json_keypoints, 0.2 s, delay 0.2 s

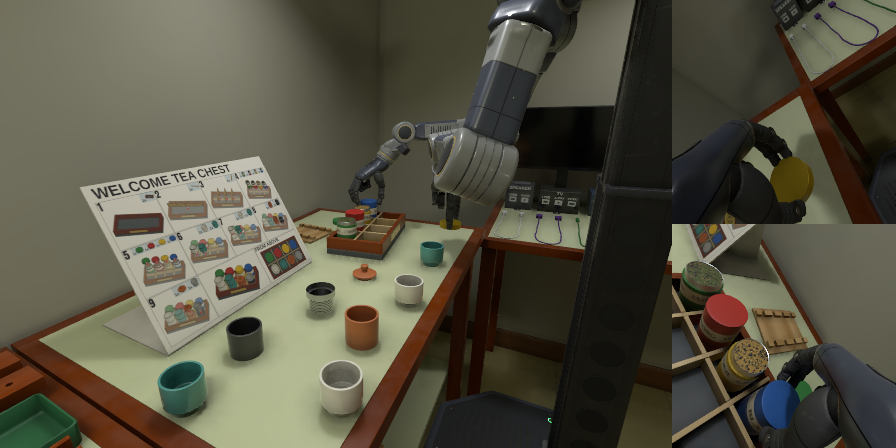R 516 -112 92, 0 0 -100, 79 61 0, 51, tips 17 12 124, 23 78 125, 6 79 124, -10 43 56, -22 42 51. L 242 -42 82, 1 -1 -100, -14 99 -1, 46, tips 15 -16 124, 24 -77 125, 6 -77 125, -10 -43 56, -22 -41 51. Base. Camera 47 896 368, 48 -82 -30, -87 -50 -3
{"right": {"points": [515.7, -111.9, 212.0, 487.9, -133.8, 92.0, 544.3, -90.6, 92.1], "thumb": [17.1, 12.4, 124.5], "index": [23.0, 78.4, 124.9], "middle": [6.0, 78.6, 124.2], "ring": [-10.3, 42.9, 55.6], "little": [-22.1, 42.2, 51.0]}, "left": {"points": [241.2, -41.2, 202.1, 237.3, -9.2, 81.9, 246.3, -74.7, 82.3], "thumb": [15.1, -16.0, 124.4], "index": [24.0, -77.3, 125.3], "middle": [5.6, -76.9, 124.9], "ring": [-10.1, -43.2, 55.8], "little": [-21.8, -41.4, 51.3]}, "base": [0.0, 0.0, 0.000]}

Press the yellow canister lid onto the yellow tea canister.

{"right": {"points": [515.4, -112.1, 219.4, 483.3, -137.3, 99.5, 547.9, -87.7, 99.4], "thumb": [16.0, 8.1, 124.4], "index": [23.1, 84.9, 125.3], "middle": [6.0, 83.6, 125.2], "ring": [-10.3, 41.1, 61.6], "little": [-21.6, 40.7, 54.0]}, "left": {"points": [287.0, -21.4, 246.6, 278.3, 2.4, 126.5, 294.4, -46.3, 126.7], "thumb": [19.0, -58.2, 110.1], "index": [21.7, -54.3, 120.1], "middle": [5.7, -56.7, 118.7], "ring": [-10.3, -43.5, 55.5], "little": [-21.0, -40.5, 52.2]}, "base": [-0.1, -0.1, 0.000]}
